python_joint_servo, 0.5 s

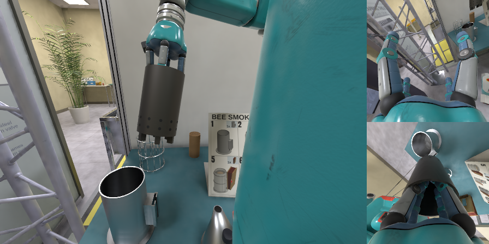R joints 42 95 -26 129 -62 81 17, 313 -314 379, -1 33 -95, -85 -50 -17, 23, tips 0 -6 127, 15 0 129, 0 30 132, -17 0 130. L joints -6 42 46 113 -60 84 -121, 339 428 422, 56 -82 -14, -78 -57 26, 126, tips 0 73 123, 73 0 123, 0 -73 123, -73 0 123. Torso joints 573. Base. Head -60 20. Camera 122 -81 408, 47 -81 -34, -87 -50 0
right.servo_j([0.738, 1.661, -0.462, 2.259, -1.086, 1.417, 0.294])
right.gripper.move(0.023)
right.move_thumb(0.000, -0.006, 0.127)
right.move_index(0.015, 0.000, 0.129)
right.move_middle(0.000, 0.030, 0.132)
right.move_ring(-0.017, 0.000, 0.130)
left.servo_j([-0.100, 0.738, 0.800, 1.976, -1.042, 1.468, -2.115])
left.gripper.move(0.126)
left.move_thumb(0.000, 0.073, 0.123)
left.move_index(0.073, 0.000, 0.123)
left.move_middle(0.000, -0.073, 0.123)
left.move_ring(-0.073, 0.000, 0.123)
torso.move(0.573)
base.move(0.000, 0.000, 0.000)
head.move(-1.048, 0.349)

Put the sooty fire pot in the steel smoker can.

right.servo_j([0.847, 1.608, -0.556, 2.257, -1.053, 1.450, 0.278])
right.gripper.move(0.126)
right.move_thumb(0.000, -0.095, 0.108)
right.move_index(0.094, 0.000, 0.109)
right.move_middle(0.000, 0.098, 0.105)
right.move_ring(-0.094, 0.000, 0.109)
left.servo_j([-0.099, 0.740, 0.801, 1.976, -1.040, 1.468, -2.112])
torso.move(0.571)
